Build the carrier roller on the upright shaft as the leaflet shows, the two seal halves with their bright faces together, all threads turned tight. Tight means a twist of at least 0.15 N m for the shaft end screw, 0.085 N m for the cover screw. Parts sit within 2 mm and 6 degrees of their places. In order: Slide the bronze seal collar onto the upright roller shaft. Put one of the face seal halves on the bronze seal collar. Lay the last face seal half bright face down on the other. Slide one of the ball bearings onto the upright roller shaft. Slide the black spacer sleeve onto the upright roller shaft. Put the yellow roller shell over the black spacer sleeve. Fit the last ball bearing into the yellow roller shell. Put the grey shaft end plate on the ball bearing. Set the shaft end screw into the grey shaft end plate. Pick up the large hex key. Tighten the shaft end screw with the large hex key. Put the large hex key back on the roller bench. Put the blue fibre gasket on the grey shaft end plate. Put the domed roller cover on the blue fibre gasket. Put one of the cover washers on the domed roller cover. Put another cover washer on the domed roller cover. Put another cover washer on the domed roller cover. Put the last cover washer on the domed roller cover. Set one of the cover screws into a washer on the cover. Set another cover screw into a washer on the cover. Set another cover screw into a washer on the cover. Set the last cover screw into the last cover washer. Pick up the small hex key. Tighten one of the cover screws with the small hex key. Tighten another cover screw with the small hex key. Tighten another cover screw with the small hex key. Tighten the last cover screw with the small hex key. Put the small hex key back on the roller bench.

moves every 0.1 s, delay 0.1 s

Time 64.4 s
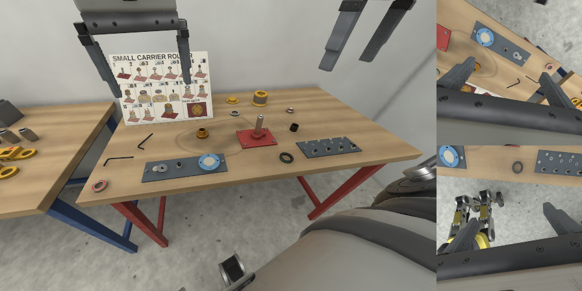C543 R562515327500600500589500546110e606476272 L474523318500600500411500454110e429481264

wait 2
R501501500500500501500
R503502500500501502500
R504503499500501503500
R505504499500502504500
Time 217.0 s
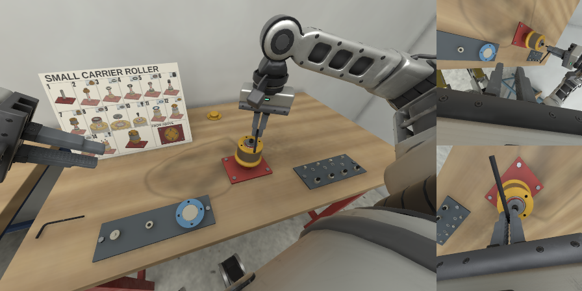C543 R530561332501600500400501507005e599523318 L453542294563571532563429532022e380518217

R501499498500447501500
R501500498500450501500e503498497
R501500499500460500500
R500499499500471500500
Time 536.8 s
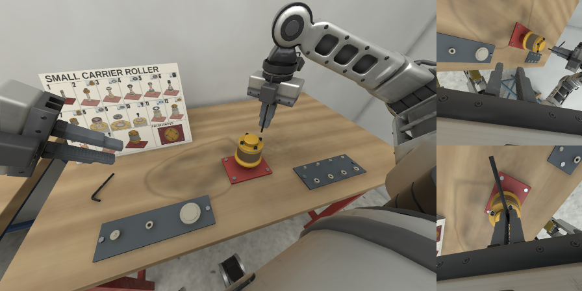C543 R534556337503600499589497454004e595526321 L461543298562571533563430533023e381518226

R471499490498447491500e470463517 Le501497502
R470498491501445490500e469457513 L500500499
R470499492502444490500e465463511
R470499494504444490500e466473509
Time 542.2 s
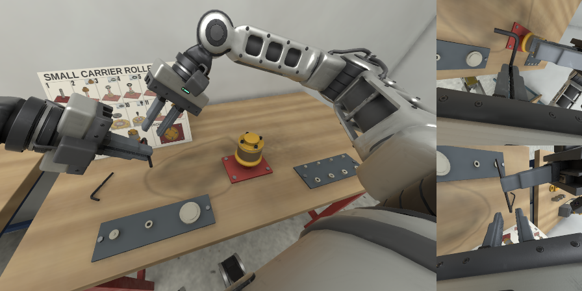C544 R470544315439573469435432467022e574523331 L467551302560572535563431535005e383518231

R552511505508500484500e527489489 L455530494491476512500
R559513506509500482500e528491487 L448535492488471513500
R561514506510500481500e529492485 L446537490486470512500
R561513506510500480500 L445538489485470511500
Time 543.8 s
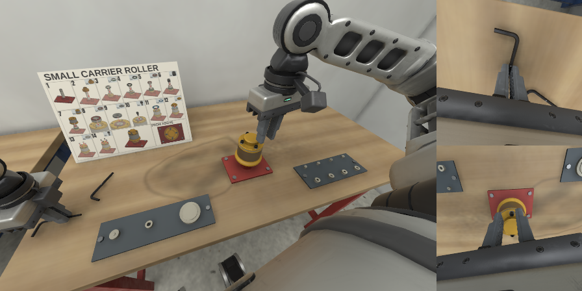C543 R533556322500600500411500454022e602520315 L402598287499600500478500598005e380523222

Le500499500
hold
hold
hold
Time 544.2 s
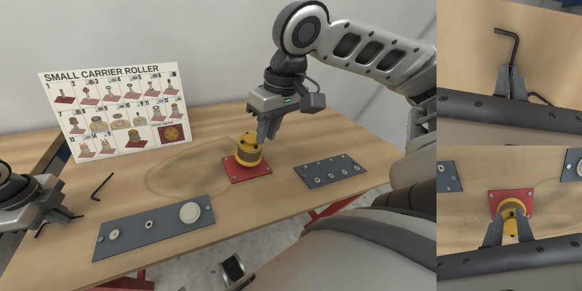C543 R533557322500600500411500454022e602520315 L402599287499600500478500597005e380524222

hold
hold
R500499500
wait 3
L500500500500500500518
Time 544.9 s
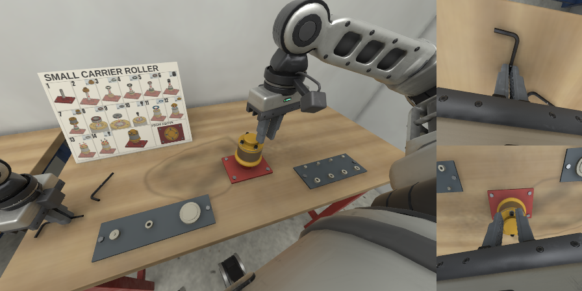C543 R533556322500600500411500455022e602520315 L402599287499600500478500597005e380524222

hold
hold
hold
L500495500
L500487500
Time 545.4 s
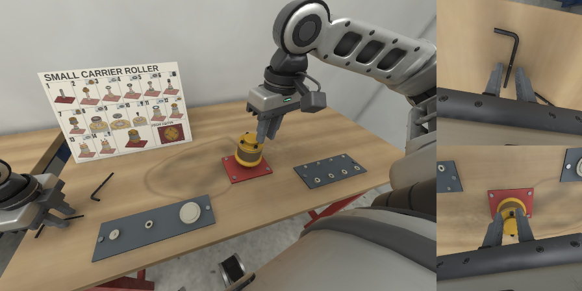C543 R533556322500600500411500454022e602520315 L402599287499600500478500597023e380523222

L500478500
L500470500
L500462500
L501456500
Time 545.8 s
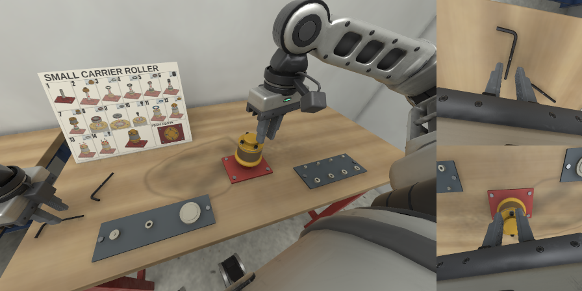C543 R533556322500600500411500454022e602520315 L402588287499600500478500597023e380519220

L501458500e502482498
L500468500e502486499
L500482500
R499500500 L500493500
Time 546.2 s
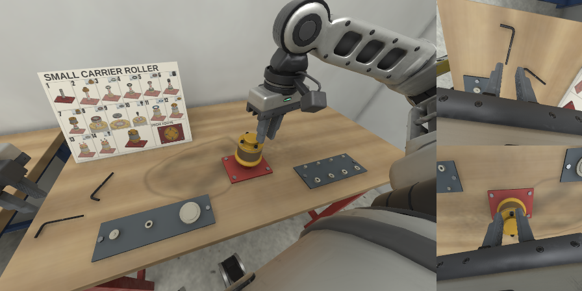C543 R533556322500600500411499454022e602520315 L402572287499600500478500597023e380514219

hold
hold
hold
R509490504500500500509
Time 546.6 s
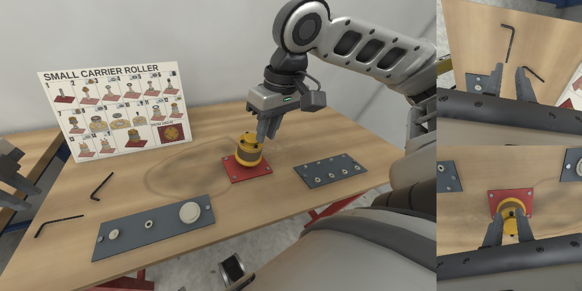C543 R532556322500600500411500455022e602520315 L402571287499600500478500597023e380514219

R519479509500500500526
R528469514500500500500
R532465516500500500507
R527471513e509495489
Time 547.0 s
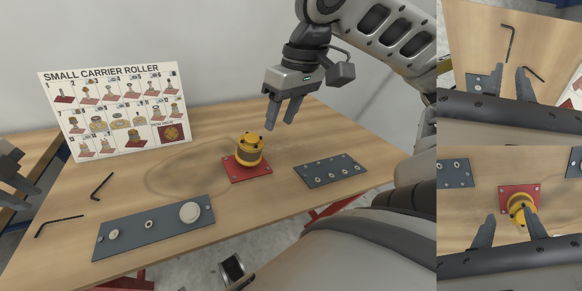C543 R543544327499600500411499454055e607519310 L402571287499600500478500597023e380514219

R519480509e507490490
R510489505e505491493
hold
hold
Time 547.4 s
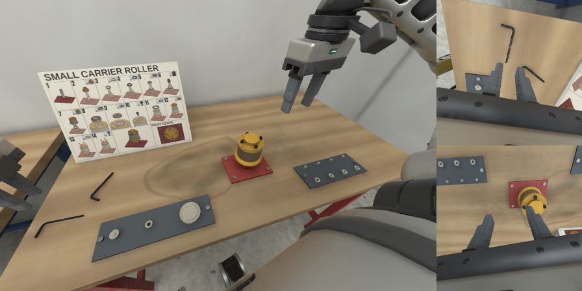C543 R548539329499600500411499454055e609516307 L402571287499600500478500597023e380514219

R500501500
hold
hold
hold
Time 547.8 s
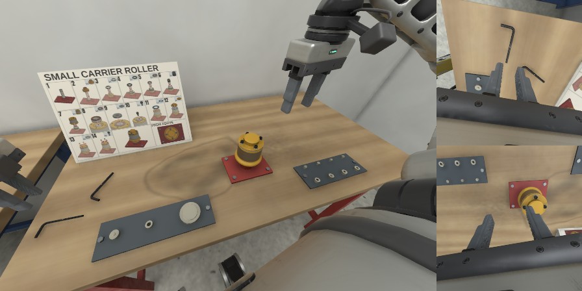C543 R548539329500600500411499454055e609516307 L402571287499600500478500597023e380514219

hold
hold
hold
hold
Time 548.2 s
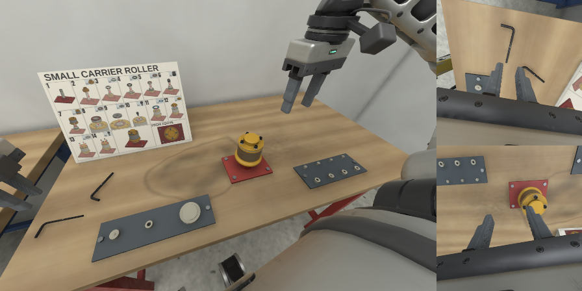C543 R548539329500600500411499454055e609516307 L402571287499600500478500597023e380514219

hold
hold
hold
hold
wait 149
done
